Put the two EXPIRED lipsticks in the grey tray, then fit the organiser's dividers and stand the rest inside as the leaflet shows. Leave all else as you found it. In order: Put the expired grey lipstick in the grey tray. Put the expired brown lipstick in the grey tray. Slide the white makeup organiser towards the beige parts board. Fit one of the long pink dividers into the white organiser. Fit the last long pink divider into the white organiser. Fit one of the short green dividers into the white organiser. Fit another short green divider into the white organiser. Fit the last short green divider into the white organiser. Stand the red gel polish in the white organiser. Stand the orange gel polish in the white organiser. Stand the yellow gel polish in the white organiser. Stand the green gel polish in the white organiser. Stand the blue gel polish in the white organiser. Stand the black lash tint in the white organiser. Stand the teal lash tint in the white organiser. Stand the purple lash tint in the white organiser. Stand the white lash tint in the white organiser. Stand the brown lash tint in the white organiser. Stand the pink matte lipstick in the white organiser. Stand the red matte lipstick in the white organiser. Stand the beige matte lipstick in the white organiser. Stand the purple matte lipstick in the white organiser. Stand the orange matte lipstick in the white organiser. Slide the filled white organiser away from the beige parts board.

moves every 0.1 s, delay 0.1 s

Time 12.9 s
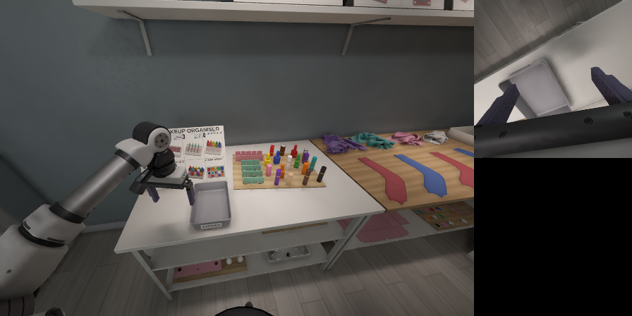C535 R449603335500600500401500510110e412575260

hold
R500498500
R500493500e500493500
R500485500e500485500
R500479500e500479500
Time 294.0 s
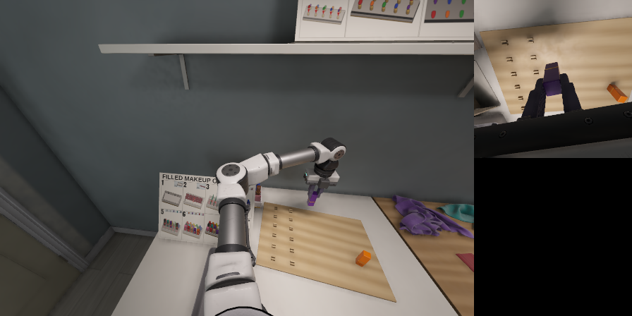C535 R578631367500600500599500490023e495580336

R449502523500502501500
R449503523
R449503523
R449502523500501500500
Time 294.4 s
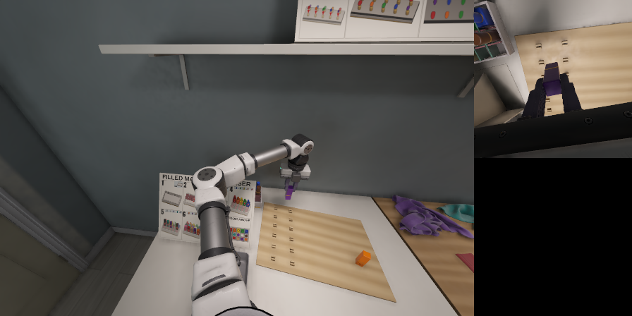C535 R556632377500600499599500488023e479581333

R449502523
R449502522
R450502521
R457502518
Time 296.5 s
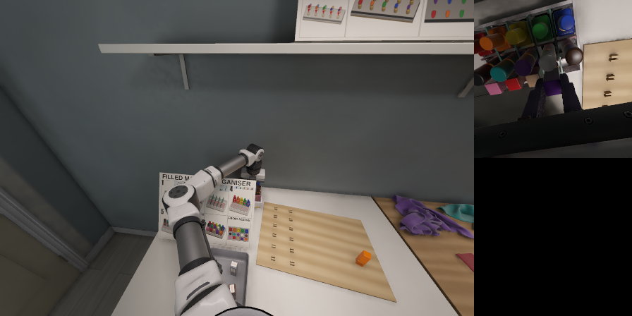C535 R519653393500600499599500487023e461591326

R501519500
R501515500
R500510500
R500505499
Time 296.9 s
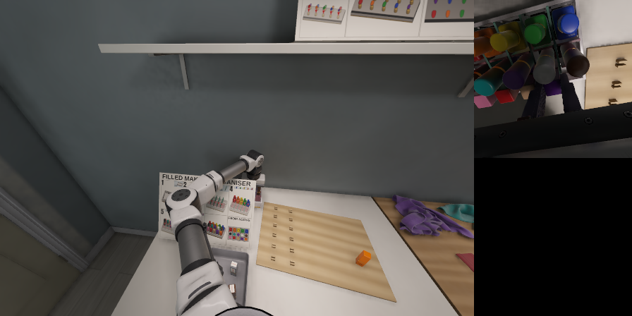C535 R519660393500600499599500487023e462595325

hold
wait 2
R500501500500500500514
R500501500500500500505
hold
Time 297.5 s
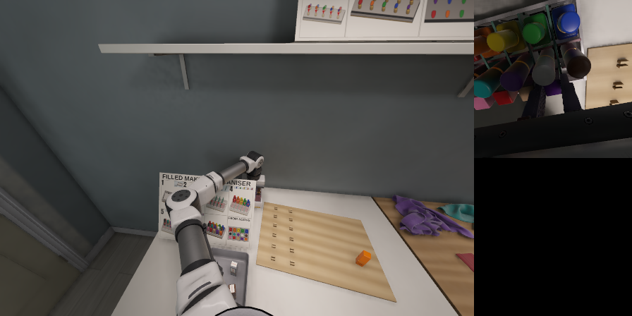C535 R519661393500600499599500487023e461595325

hold
R500496500
R501488500
R502479500
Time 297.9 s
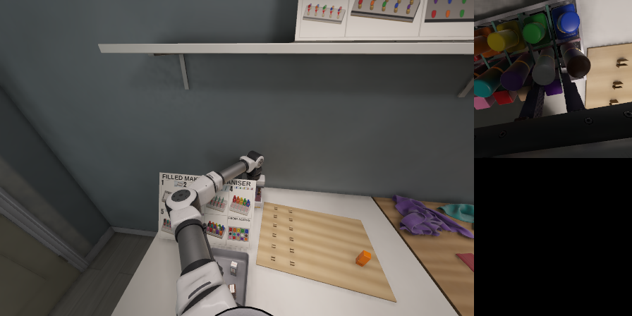C535 R519660393500600499599500487028e461595325

R504473499
R513469498500501500500
R529467496500503500500
R542473495500504500500
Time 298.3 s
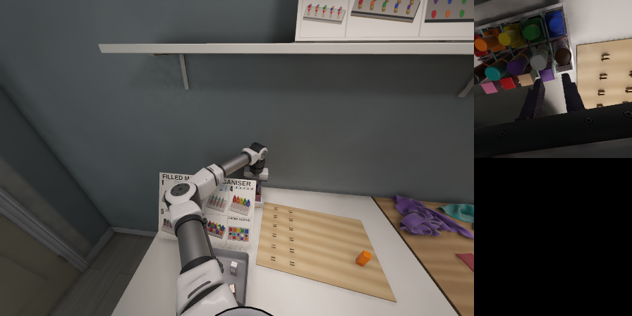C535 R524648393500600499599500486028e462590326

R550485494500505500500
R554495492500505500500
R555498491500505500500e537503511
R553499486500505500500e535503509
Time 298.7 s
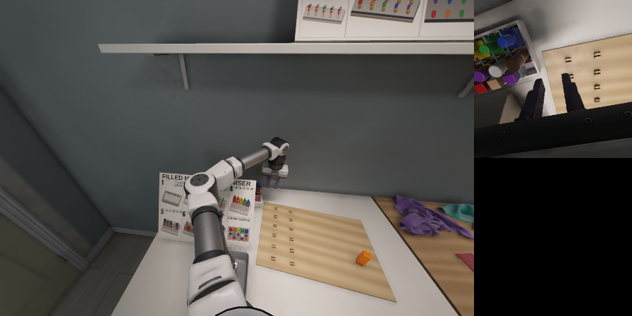C535 R546642390500600500598500479028e475585332

R550501479500505500500
R546501472500505500500
R542500466500505500500
R539500462500505500500
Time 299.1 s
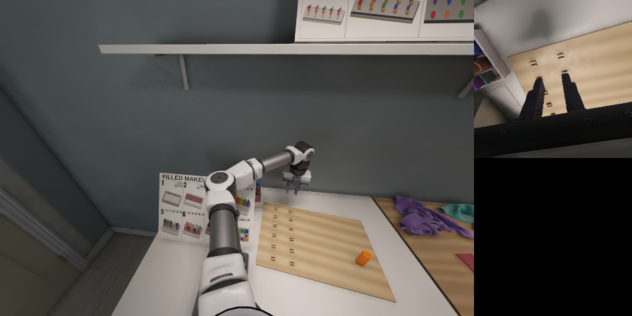C535 R567642379499600500596501471028e488586335

R537500460500504500500
R537500459500504500500
R537500458500505500500
R537500458500505499500
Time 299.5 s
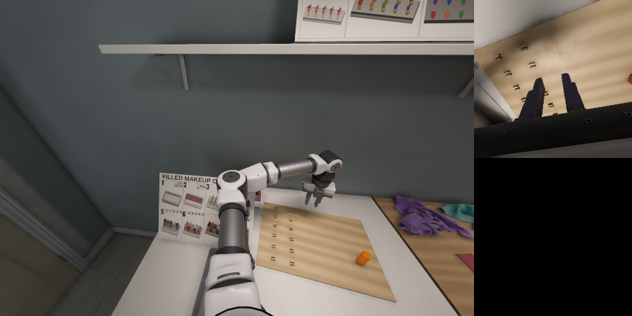C535 R583642362499600500594501465028e497586336

R537500459500505499500
R536500459499505500500
R536500459499505500500e532504497
R537501459500505500500
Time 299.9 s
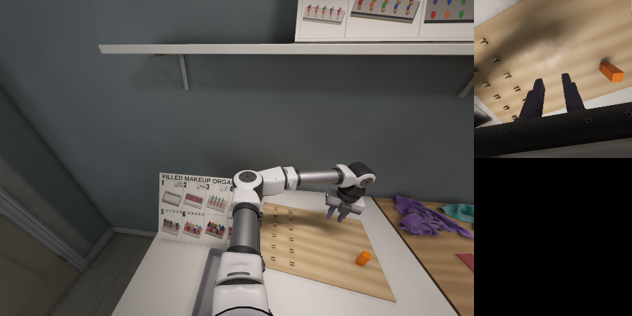C535 R599642344499600500591500458028e509586336

R537503459500505500500
R536507460500505500500
R534512462500505500500
R526517470500504500500
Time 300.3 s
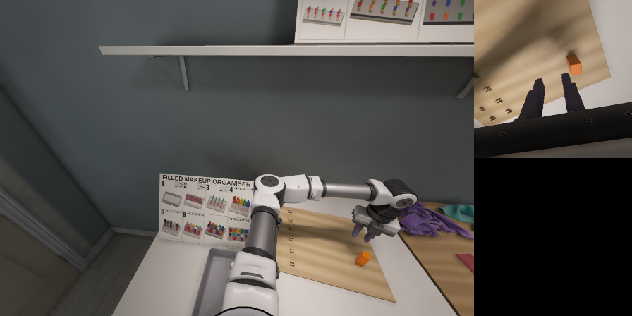C535 R615645326499600500587501451028e524588333

R515519483500502499500
R506516493
R502509498
R501504500
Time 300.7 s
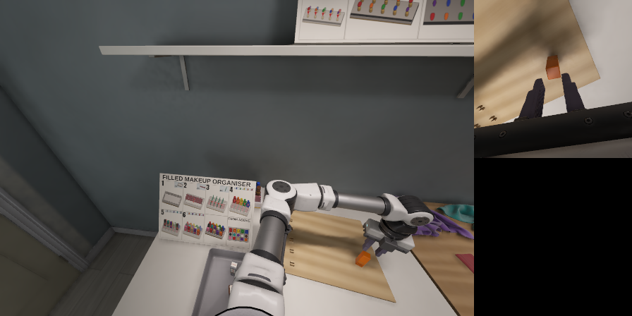C535 R621652319499600500586500448028e532592330

hold
hold
hold
R500499500500500500503
hold
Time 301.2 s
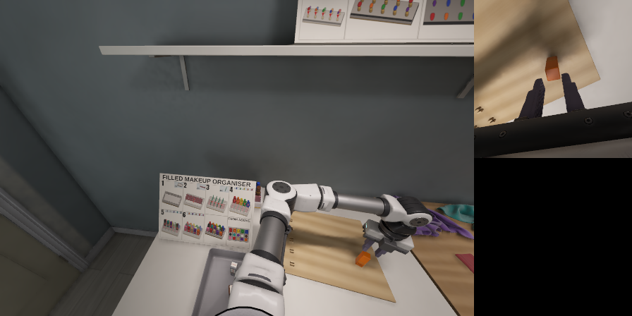C535 R621653319500600500586500448028e532592330

R500505500500501500500
R500516500500503500500
R500522500500504500500
R500523500
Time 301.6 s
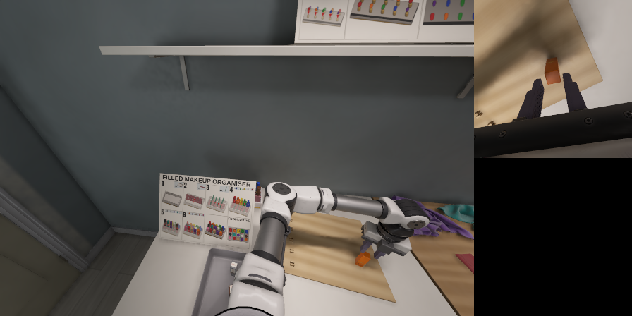C535 R621657319500600500584500446031e532593330

R500517500
R499510500
R500504500
hold
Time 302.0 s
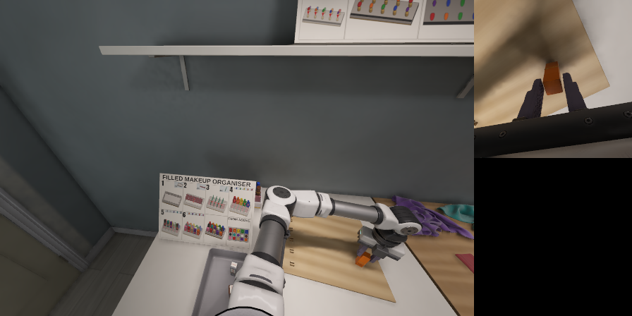C535 R621663319500600500584500445031e532597329

R500500500
hold
hold
R500500500500500500470
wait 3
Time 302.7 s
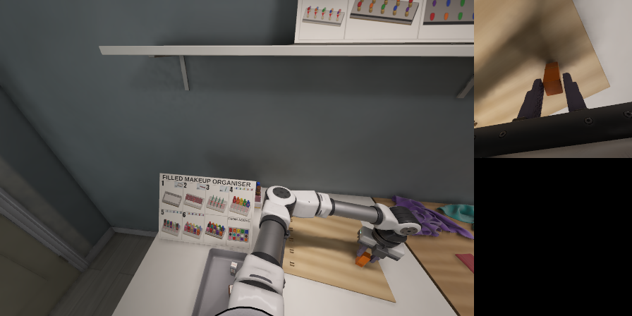C535 R621663319500600500584500445028e532597329

hold
hold
R500495500
R500486500
R500474500
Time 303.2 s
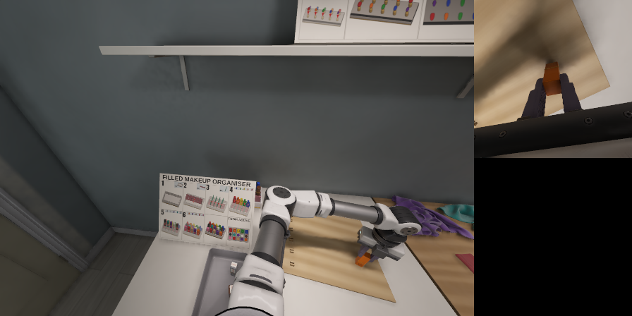C535 R621663319500600500584500445023e532597329

R500461500
R498452501e500480503
R495450503
R487455510500499501500
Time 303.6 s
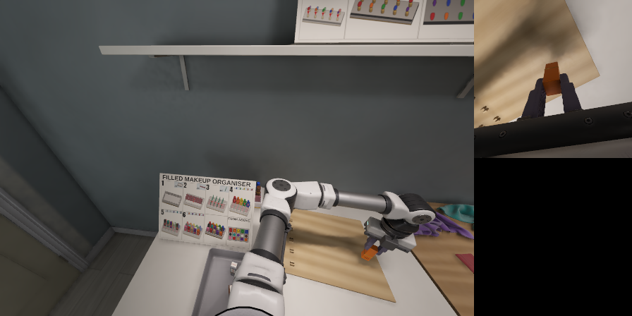C535 R621647320500600500584500445023e532589331

R477464521500496501500
R468476528500495500500
R463487533500495500500
R460495535499494500500
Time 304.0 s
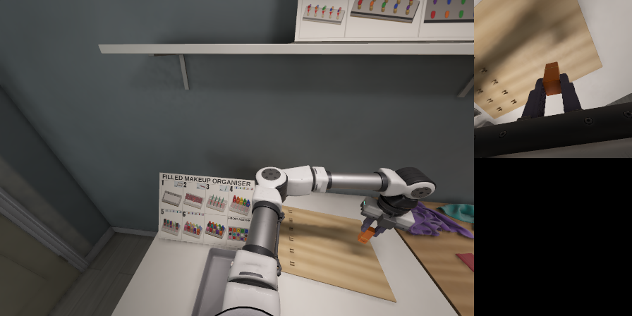C535 R612630328500600501586500449023e523581334

R460500535499494500500
R460502535500494501500
R461502535500494501500
R461502535500494500500e466504500
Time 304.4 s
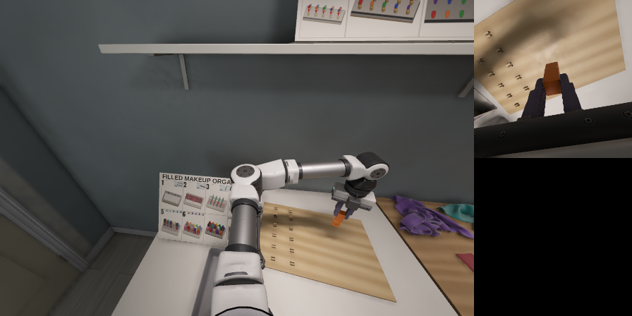C535 R594629343500600500590500457023e506581336

R460503535500494500500e467505498
R460503535500495500500e468504497
R461502535501495500500
R461502535501494500500
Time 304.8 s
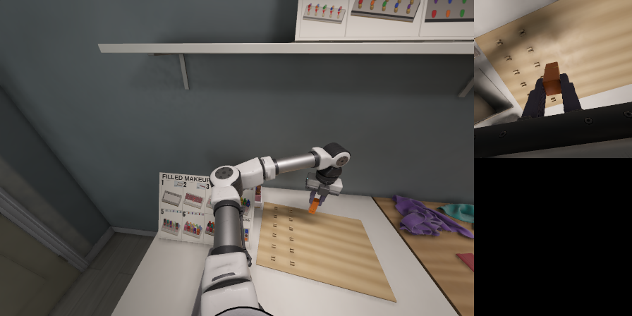C535 R577630358500600499594500465023e491582335

R460502535500494501500
R460502535500494501500
R460502535500494500500
R460502534500494500500
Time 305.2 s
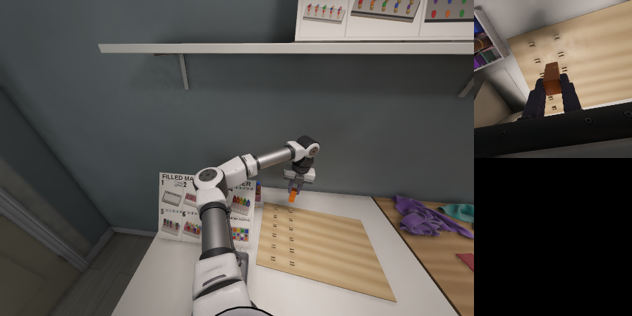C535 R560631373499600500596500473023e480582333

R459503532500495500500
R457503528500495500500
R456502523501494500500
R461501516501495500500
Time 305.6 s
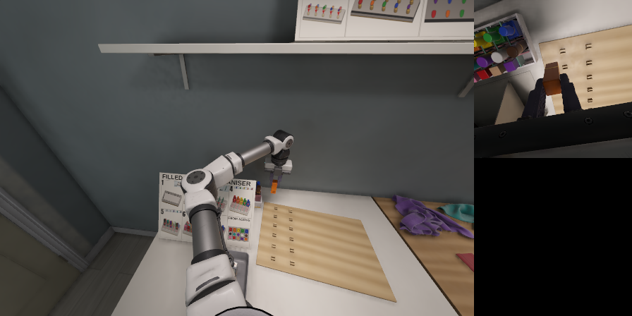C535 R542633387500600499598500481023e472582331

R470501509500497500500
R482501504500498500500
R491501502
R497500501500500501500
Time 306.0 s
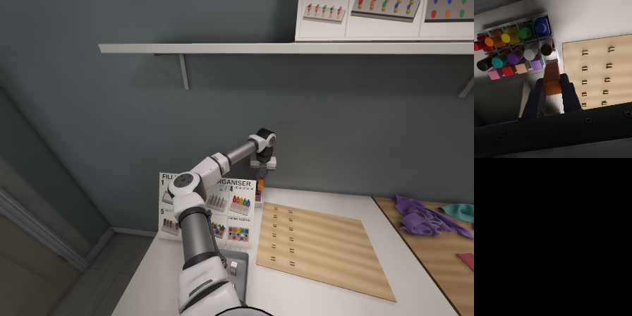C535 R528633392500600500599500487023e465582328

Re501503500
hold
hold
hold
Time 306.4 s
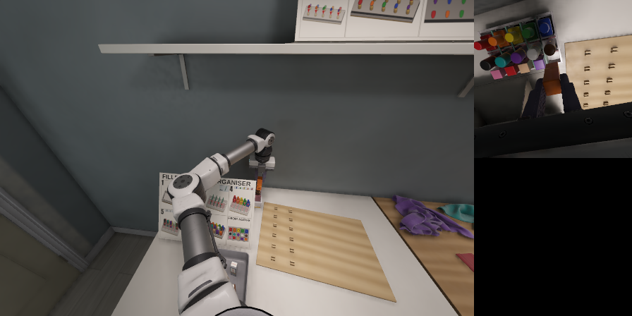C535 R527633392499600500599501487023e465583328

R500510499
R499521499
R499530500
R500533501
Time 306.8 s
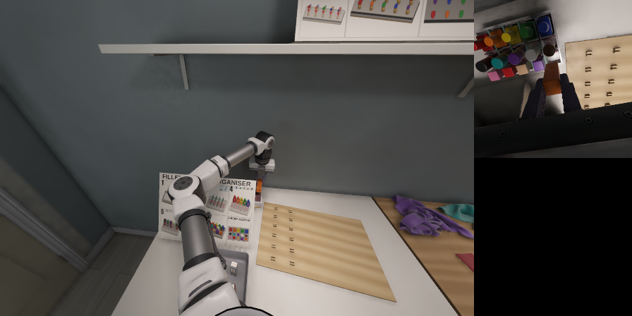C535 R527638392499600499599501487023e465585328

R500529500
R500522500
R501519500
R501518500
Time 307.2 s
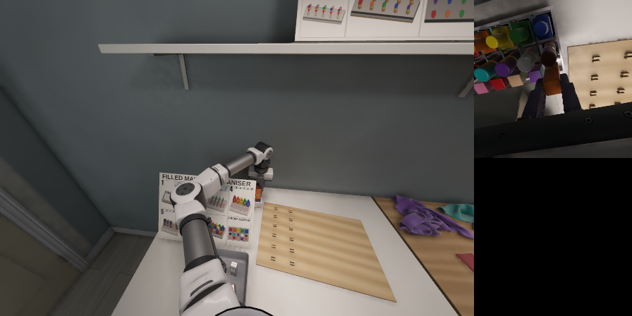C535 R527650392499600499599500487023e465591328

R502519500
R502520499
R501516499
R500510500
